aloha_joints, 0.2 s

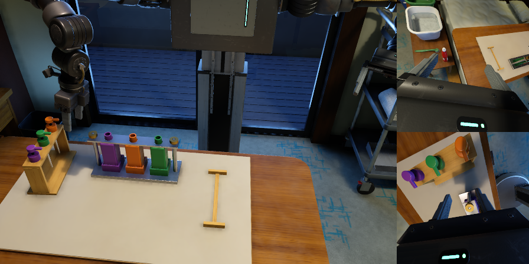R joints 114 47 -127 110 -76 3 64, 482 -417 196, 0 -18 -98, -99 11 -2, 56. L joints 59 93 -45 129 -50 -1 -75, 480 429 347, 69 -34 -64, -42 -91 3, 110. Torso joints 783. Base. Camera 1289 56 820, -79 -9 -61, -12 99 1
[1.023, 1.627, -0.789, 2.245, -0.871, -0.011, -1.306, 1.00, 1.989, 0.827, -2.219, 1.914, -1.325, 0.054, 1.123, 0.51, 0.783, 0.000, 0.000, 0.000]

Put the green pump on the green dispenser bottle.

[1.020, 1.629, -0.794, 2.246, -0.864, -0.014, -1.309, 1.00, 2.028, 0.843, -2.266, 1.964, -1.322, -0.035, 0.844, 0.51, 0.784, 0.000, 0.000, 0.000]
